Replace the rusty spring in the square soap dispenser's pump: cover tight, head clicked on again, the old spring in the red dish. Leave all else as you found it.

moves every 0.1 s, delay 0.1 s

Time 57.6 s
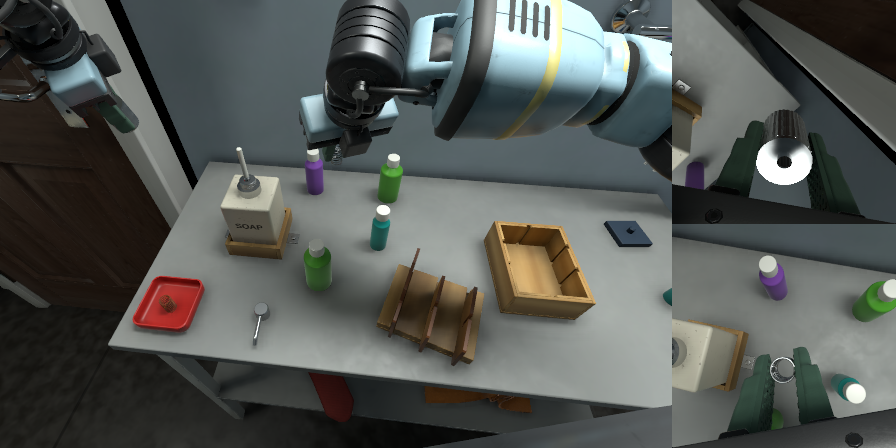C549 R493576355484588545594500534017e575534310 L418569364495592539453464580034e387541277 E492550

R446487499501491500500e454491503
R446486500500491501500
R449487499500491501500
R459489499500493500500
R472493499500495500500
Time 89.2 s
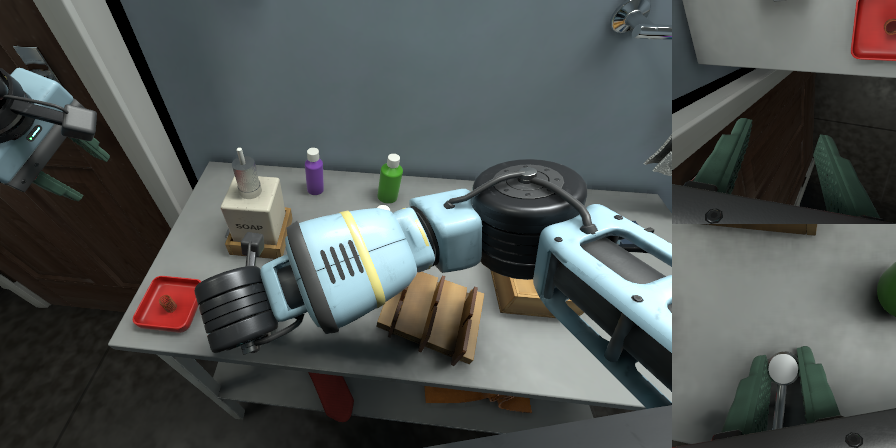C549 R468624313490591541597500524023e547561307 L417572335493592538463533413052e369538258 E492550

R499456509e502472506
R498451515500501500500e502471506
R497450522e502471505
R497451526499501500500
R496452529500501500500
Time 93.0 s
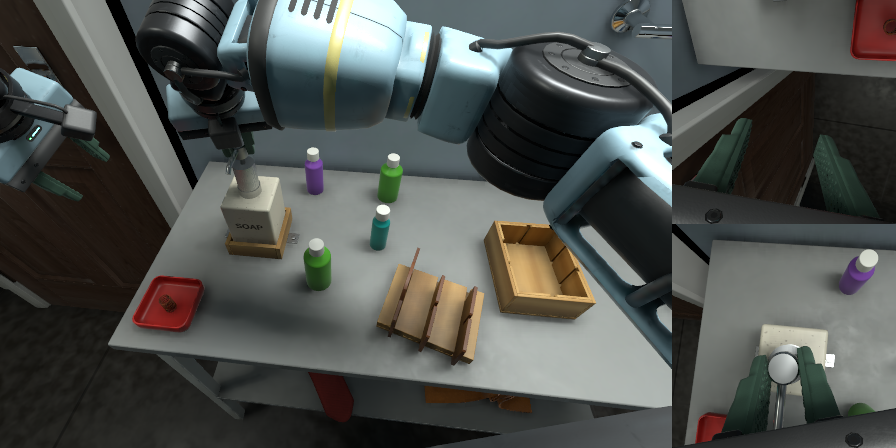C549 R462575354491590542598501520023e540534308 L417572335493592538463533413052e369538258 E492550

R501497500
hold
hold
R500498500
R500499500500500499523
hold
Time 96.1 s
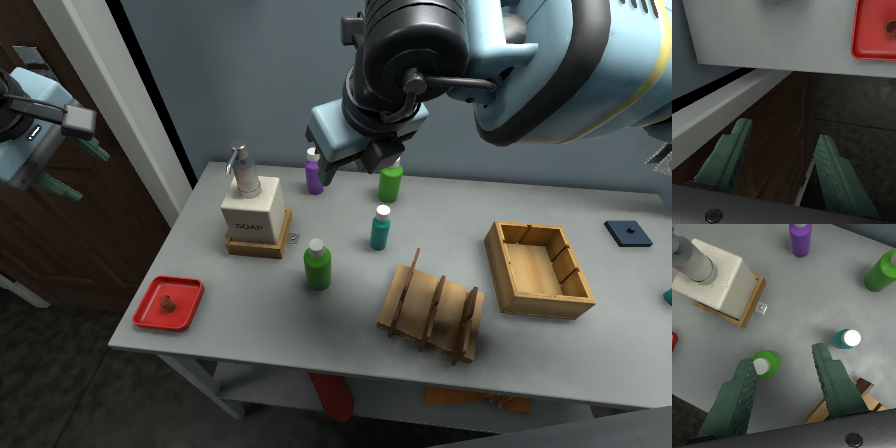C549 R501570335478590537587500550046e588534307 L417572335493592538463533413052e369538258 E492550

done
